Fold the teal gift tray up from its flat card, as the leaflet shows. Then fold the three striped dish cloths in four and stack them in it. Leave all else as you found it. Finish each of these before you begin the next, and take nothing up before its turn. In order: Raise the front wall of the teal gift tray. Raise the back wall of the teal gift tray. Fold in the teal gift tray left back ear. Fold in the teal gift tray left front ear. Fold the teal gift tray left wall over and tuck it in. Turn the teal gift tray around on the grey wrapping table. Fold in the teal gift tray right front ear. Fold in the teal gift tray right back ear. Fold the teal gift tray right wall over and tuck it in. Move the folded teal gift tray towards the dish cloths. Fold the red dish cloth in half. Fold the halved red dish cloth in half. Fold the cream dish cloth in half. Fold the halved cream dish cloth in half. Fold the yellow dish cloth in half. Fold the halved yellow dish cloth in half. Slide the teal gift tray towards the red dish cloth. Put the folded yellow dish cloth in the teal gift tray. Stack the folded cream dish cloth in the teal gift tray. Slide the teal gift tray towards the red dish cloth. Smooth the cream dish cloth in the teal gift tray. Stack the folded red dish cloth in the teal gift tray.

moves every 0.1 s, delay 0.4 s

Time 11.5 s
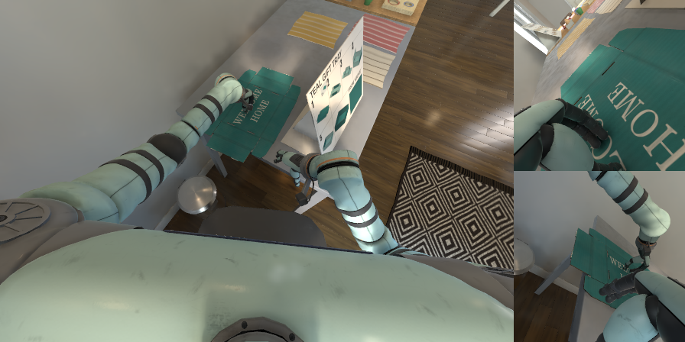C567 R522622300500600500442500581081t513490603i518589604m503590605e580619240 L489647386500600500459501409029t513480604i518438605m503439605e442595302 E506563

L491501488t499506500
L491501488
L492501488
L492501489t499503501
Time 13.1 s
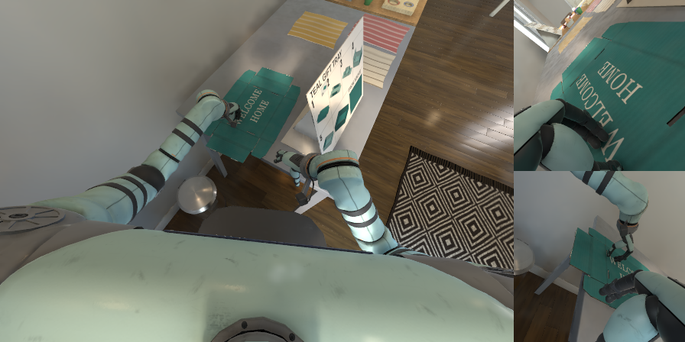C567 R522622300500600500442500581081t513490603i518589604m503590605e580619240 L476647368500600501459501409025t513478604i518440605m504440605e425607286 E506563

Lt499506501i499503500
L499502498i499504500m500501500
Li499505500
L499492497t500511500i500499500m500496500
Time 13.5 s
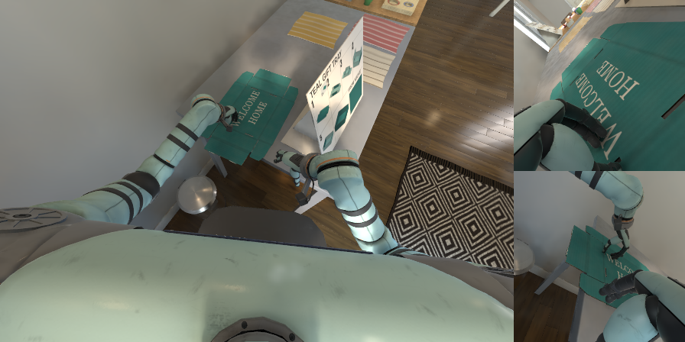C567 R522622300500600500442500581081t513490603i518589604m503590605e580619240 L473647364500600501459501409031t513480604i518434606m503438605e422609282 E506563

L497481493t500512500
L495479488503501498500t500504500
L493487481509501496500t500498500
L491493477513501494500
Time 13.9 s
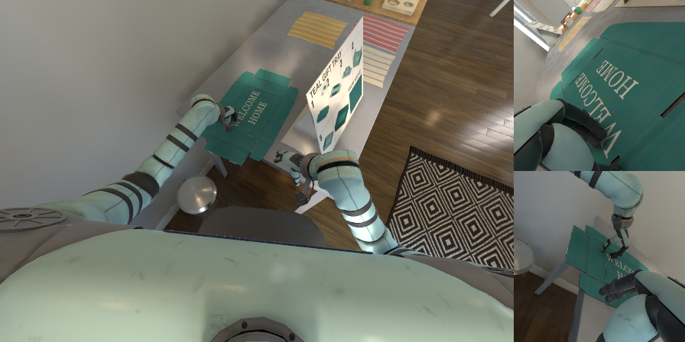C567 R522622300500600500442500581081t513490603i518589604m503590605e580619240 L473647364500600500459500409032t512483605i517437606m504439605e422609282 E506563

L491496476513502493500
L492497477513502493500
L492497477514501493500
L491497477514501493500
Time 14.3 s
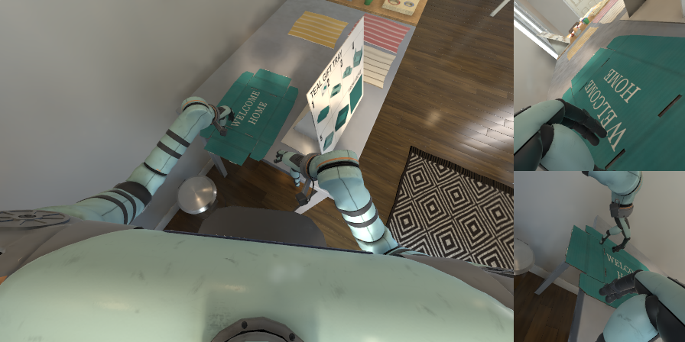C567 R522622300500600500442500581081t513490603i518589604m503590605e580619239 L470640358504599509459510410042t512489605i517435606m503435605e417610276 E506563

L492496477514502493500
L492496477514502493500
L492497476514501493500
L492497477514501493500
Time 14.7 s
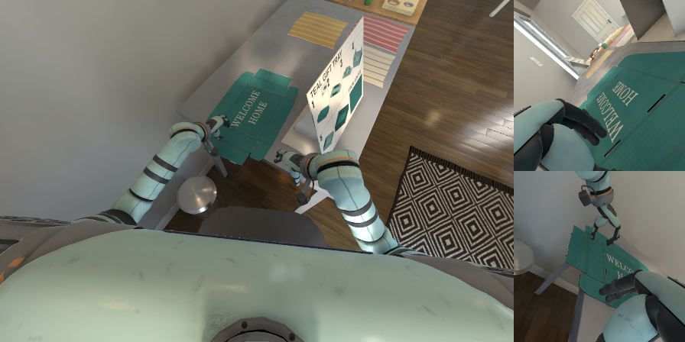C567 R522622300500600500442500581081t513490603i518589604m503590605e580619240 L466639347516594531459535416040t513487605i517435606m503434605e408614254 E506563

L492497477514501493500
L491498477514501493500
L491498477514502494500
L494500481514501494500
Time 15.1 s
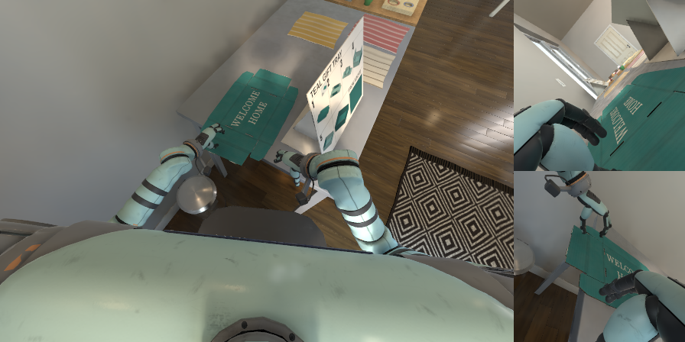C567 R522622300500600500442500581081t513490603i518589604m503590605e581619240 L463637339525585547462553425040t513487605i517435606m503434605e405614241 E506563

L497506486513500493500
L499510490513500493500
L499511491513500493500
L499511491512500493500
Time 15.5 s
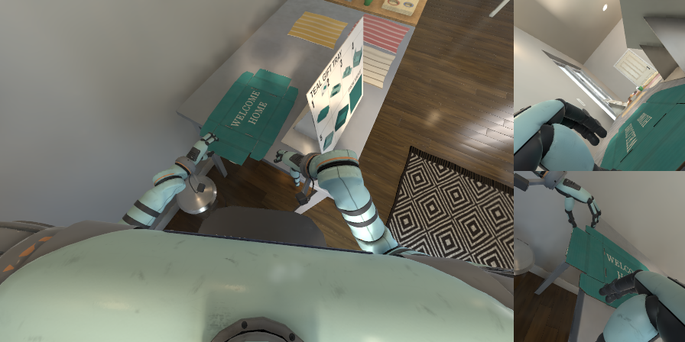C567 R522622300500600500442500581081t513490603i518589604m503590605e581619240 L460636330533570563466571438040t513487605i517435606m503434605e402611227 E506563

L499511491512500493500
L499511492512499494500
L499511492512499494500
L500510492513500493500
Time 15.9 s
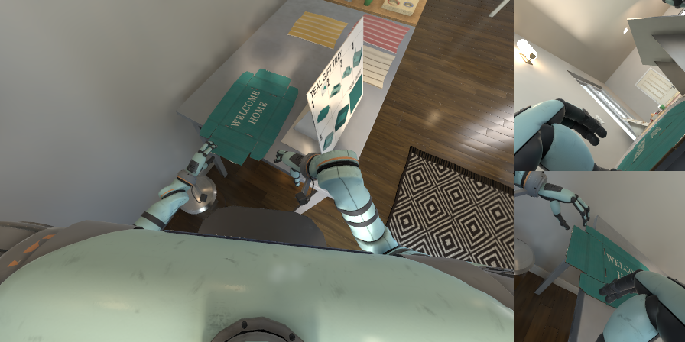C567 R522622300500600500442500581081t513490603i518589604m503590605e580619240 L459641326541550576476586456040t513487605i517435606m503434605e407612222 E506563

L500510492513500493500
L502511497509499495500
L507512507
L508509511501500499500
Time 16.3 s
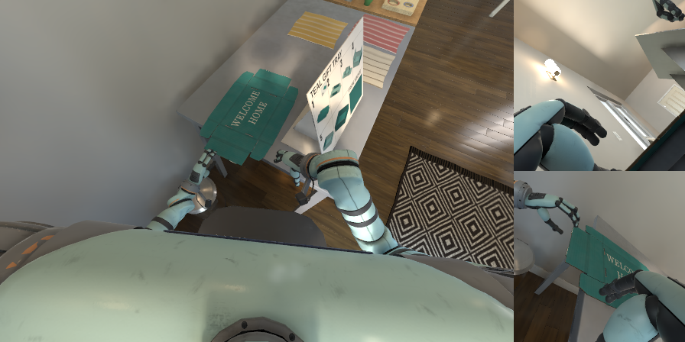C567 R522622300500600500442500581081t513490603i518589604m503590605e580619240 L459645323544533584484594471040t513487605i517435606m503434605e411614223 E506563

L504503506
hold
hold
hold
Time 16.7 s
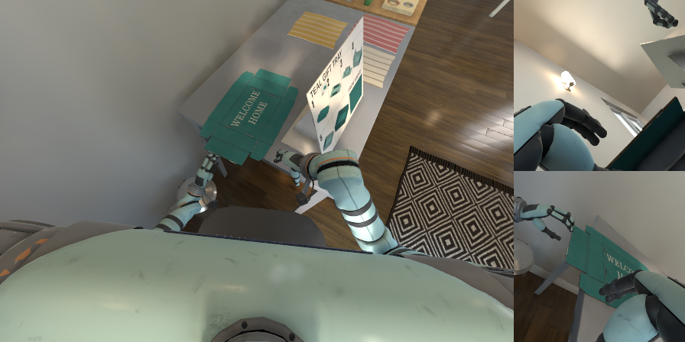C567 R522622300500600500442500581081t513490603i518589604m503590605e580619240 L460650323545521587490598481040t513487605i517435606m503434605e417618229 E506563

hold
hold
L500498499
hold
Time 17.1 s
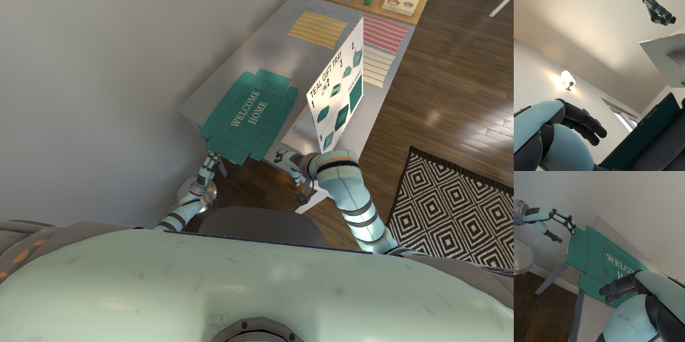C567 R522622300500600500442500581081t513490603i518589604m503590605e580619240 L461651324545521587490598481040t513487605i517435606m503434605e418619231 E506563

hold
L503498505
L507498512
L508498514
L508498514
L508498514
L507498513
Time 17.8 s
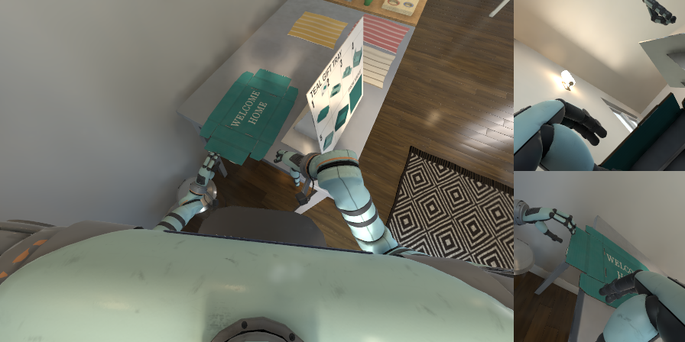C567 R522622300500600500442500581081t513490603i518589604m503590605e580619240 L461650325545521587490598481040t513487605i517435606m503434605e418619232 E506563

L504498507
hold
L501498499
Lt500496500i500504500m500503500
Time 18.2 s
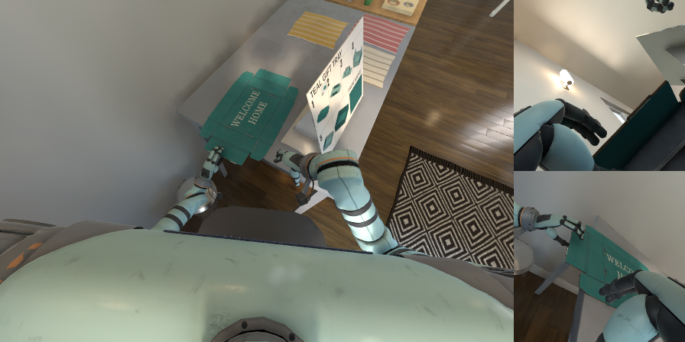C567 R522622300500600500442500581081t513490603i518589604m503590605e580619240 L465650333545521587490598482040t513487605i517435606m503434605e421620239 E506563

Lt500494500i500506500m500505500
Li500506500m500505500
Lt500495500i500507500m500505500
Lt500495500i500507500m500505500
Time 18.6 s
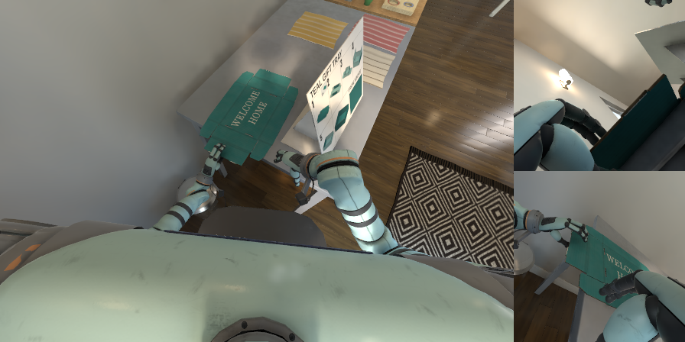C567 R522622300500600500442500581081t513490603i518589604m503590605e580619240 L466650334545521587490598481039t513487605i517435606m503435605e422620239 E506563

Lt500495500i500507500m500505500
Lt500495500i500507500m500505500
Lt500495500i500507500m500505500
Lt500495500i500507500m500505500
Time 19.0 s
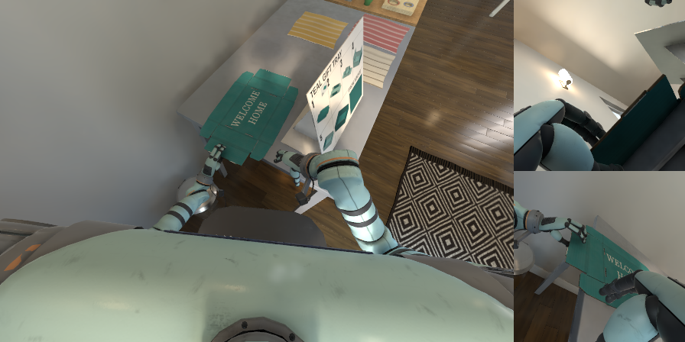C567 R522622300500600500442500581081t513490603i518589604m503590605e580619240 L466650334545521587490598481025t513480605i517444606m504441605e422620239 E506563

Lt500494500i500508500m500505500
Lt500494500i500507499m500505500
Lt500494500i500504499m500506500
Lt500494499i500501499m500506499
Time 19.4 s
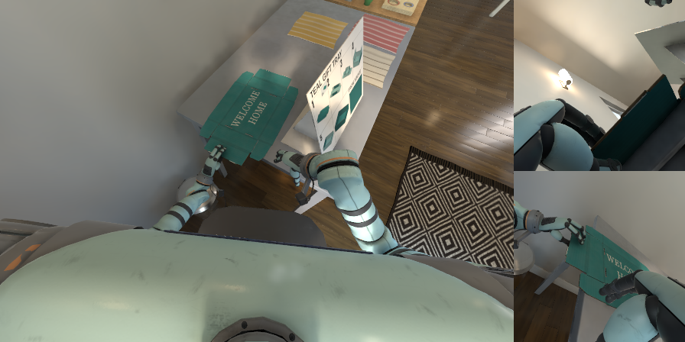C567 R522622300500600500442500581081t513490603i518589604m503590605e580619240 L466650334545521587490598481014t513475605i517451606m504447605e422620239 E506563

Lt500498499m500506499
Lt500496499i500504499m500500499
Lt500492497i499508497m500501499
Lt501490497i499509497
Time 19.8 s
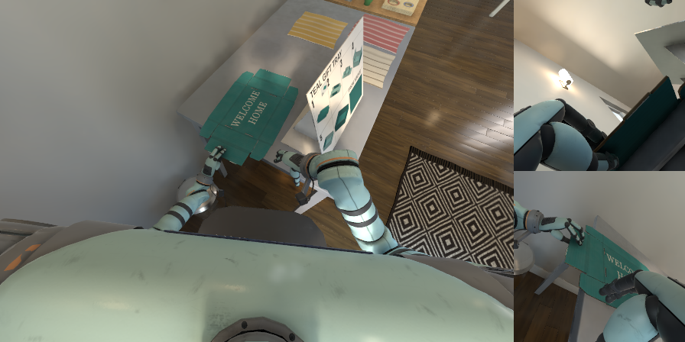C567 R522622300500600500442500581081t513490603i518589604m503590605e580619240 L466650334545521587490598481002t513469605i518456606m504454605e422620239 E506563

hold
hold
hold
L497498495
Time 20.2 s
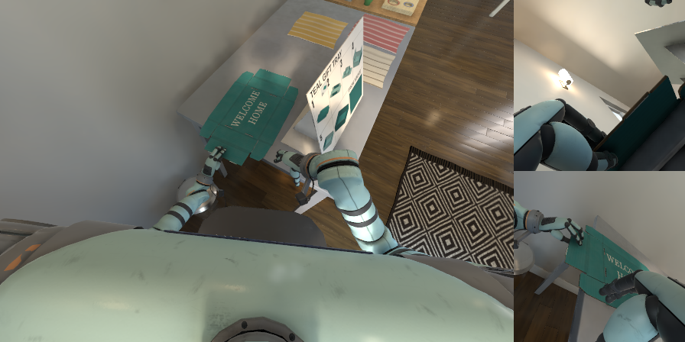C567 R522622300500600500442500581081t513490603i518589604m503590605e580619240 L466650334545521587490598481000t513468605i517456606m503455605e422620239 E506563

L494498491
L491498486
L489498483
L488498482
L487498481
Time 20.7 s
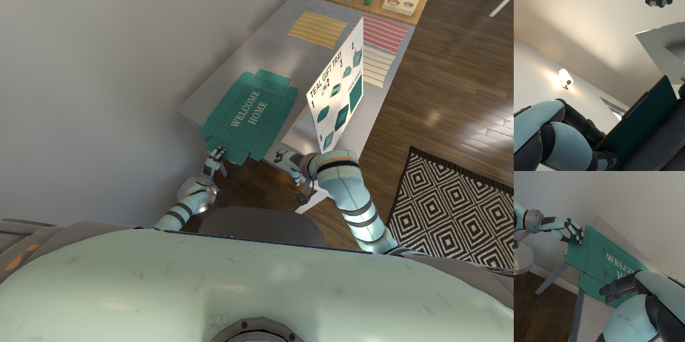C567 R522622300500600500442500581081t513490603i518589604m503590605e580619240 L465650333545521587490598481000t513468605i517456606m503455605e421620238 E506563

L487499481
L488499482
L488499482
L488499482
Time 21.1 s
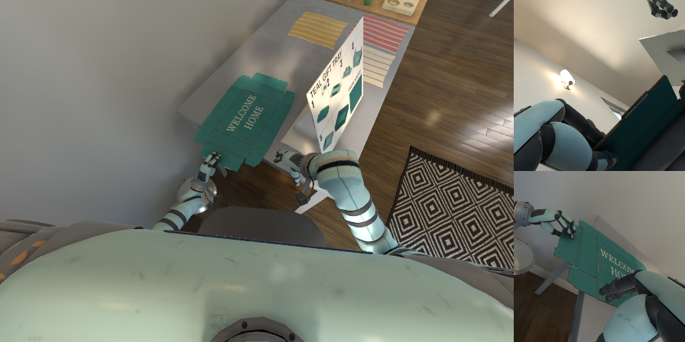C567 R522622300500600500442500581081t513490603i518589604m503590605e580619240 L461650326545521587490598481000t513468605i517456606m503455605e418619232 E506563

L488498482
L488498483
L490499485
L494499489
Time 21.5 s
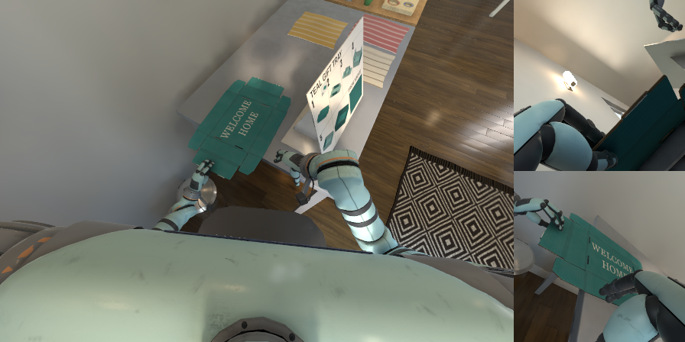C567 R522622300500600500442500581081t513490603i518589604m503590605e580619240 L455650318545521587490598481000t513468605i517456606m503455605e414616226 E506563

L497499494
hold
hold
hold
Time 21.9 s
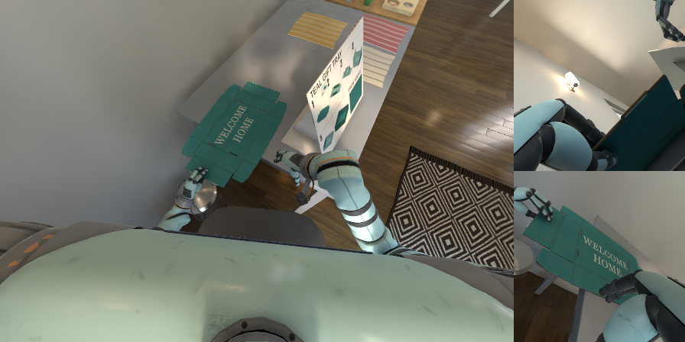C567 R522622300500600500442500581081t513490603i518589604m503590605e581619240 L450650311545521587490598481000t513468605i517456606m503455605e411614220 E506563

hold
Lt500494498i500506498
Lt500498500i500502500
Lt500501500i500499500m500499500
Lt500501500i500499500m500498500
Lt500501499i500495500m500497500
Lt500502499i500495500m500497500
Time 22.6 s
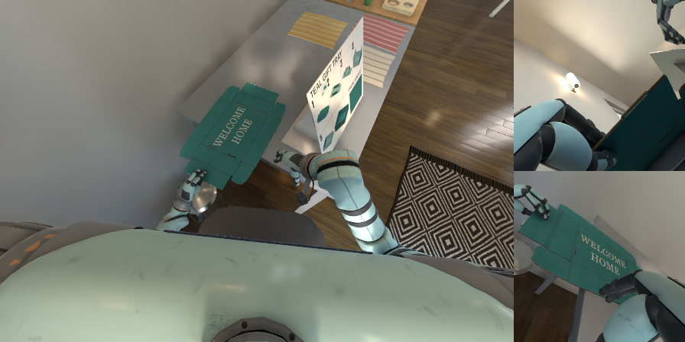C567 R522622300500600500442500581081t513490603i518589604m503590605e581619240 L449650310545521587490598481000t513468605i517456606m503455605e410613220 E506563

Lt500505499i500490499m500494500
Lt500511499i500482499m500489500
Lt500511500i500485499m500488501
hold
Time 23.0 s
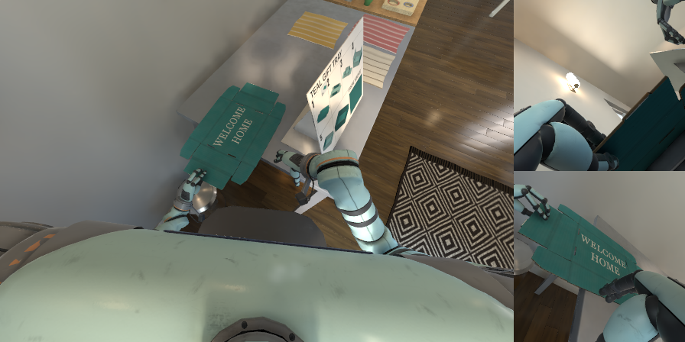C567 R522622300500600500442500581081t513490603i518589604m503590605e580619240 L449650310545521587490598481004t512471605i517456606m503453605e410613220 E506563

Lt500503500
Lt500501500
L499498498
L495498490
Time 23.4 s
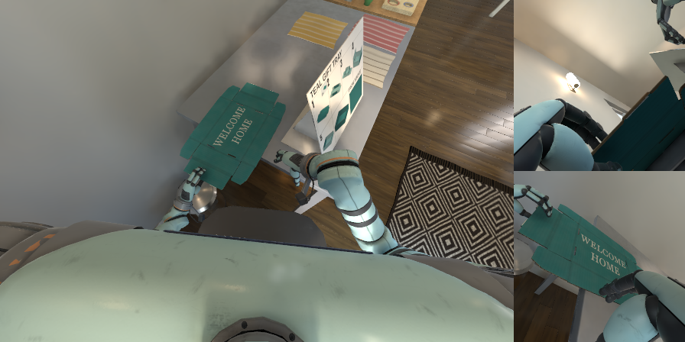C567 R522622300500600500442500581081t513490603i518589604m503590605e581619240 L449650310545521587490598481027t512481604i517441605m503442605e410613220 E506563

L490498482
L488498478
L489497479500501500500i501500500
L493485488496501502500
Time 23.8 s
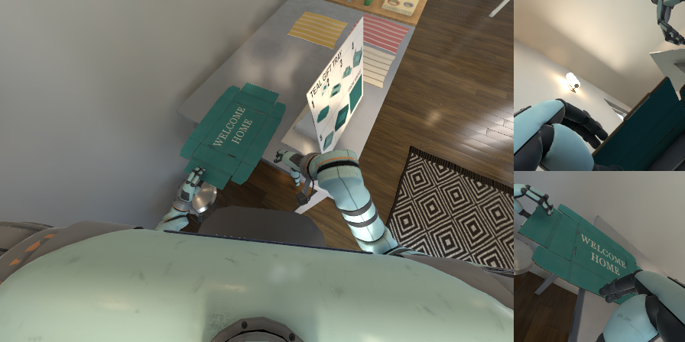C567 R522622300500600500442500581081t513490603i518589604m503590605e580619240 L449650309545521587490598481031t512483604i517439606m503439605e410613219 E506563

L497473498492500504500
L498469501491500505500
L499471501492500505500
L500481500495500503500
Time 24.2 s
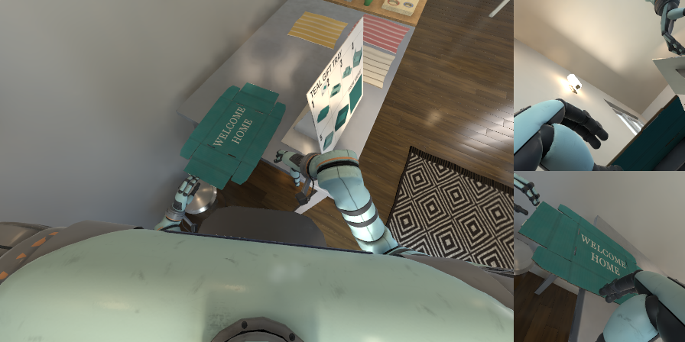C567 R523622300500600500442500581081t513490603i518589604m503590605e581619240 L444648300545523586489597480031t512483604i518439606m503439605e407609214 E506563

hold
hold
hold
hold
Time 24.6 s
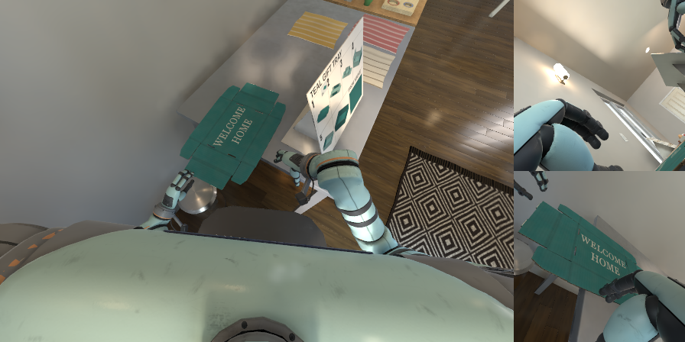C567 R522622300500600500442500581081t513490603i518589604m503590605e581619240 L443637301543538582482593467031t512483604i518439606m503439605e399599204 E506563

hold
L501498501
hold
hold
L500499500
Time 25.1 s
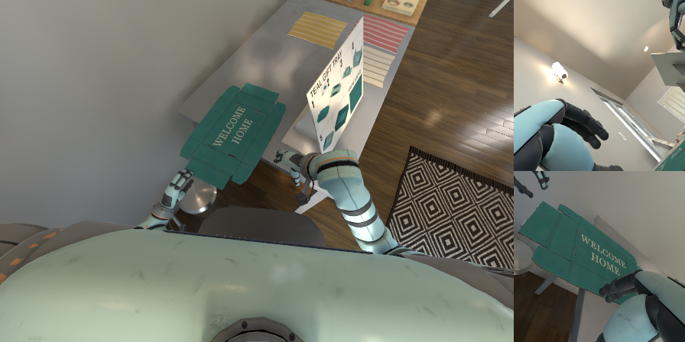C567 R523622300500600500442500581081t513490603i518589604m503590605e581619240 L443637301543537582482593467031t512483604i518439606m503439605e399599203 E506563

hold
L501499501499500500500
L505497510494501503500
L509494520489501506500
L511493524487501507500
L511493525487502508500
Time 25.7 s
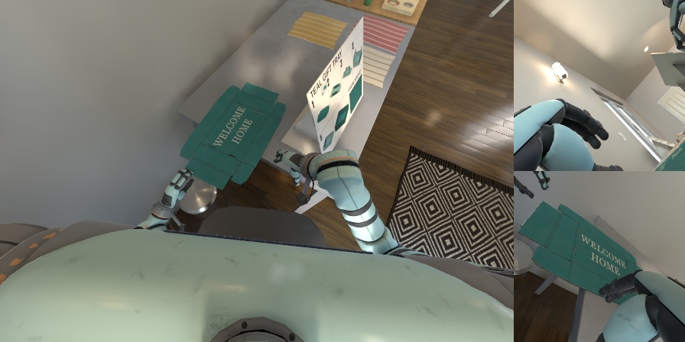C567 R523622300500600500442500581081t513490603i518589604m503590605e581619240 L443636301543537582482593467031t512483604i518439606m503439605e399599204 E506563

L511493525487502507500
L511493524487501507500
L511494524487501508500
L510494524487501508500
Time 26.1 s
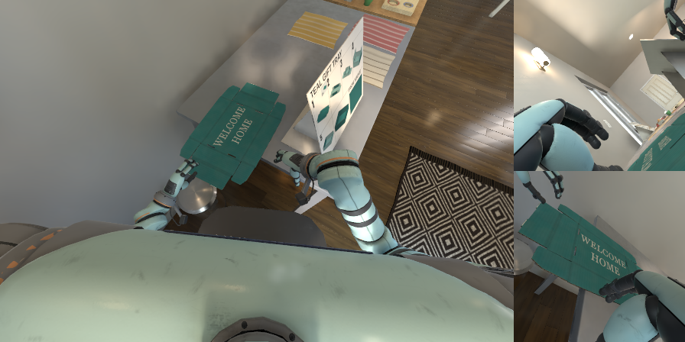C567 R523622300500600500442500581081t513490603i518589604m503590605e581619240 L447635310540554574474584453031t512483604i518439606m503439605e397599207 E506563

L510493524487501507500
L511494525487501507500
L514499528487501508500
L516503532487501508500
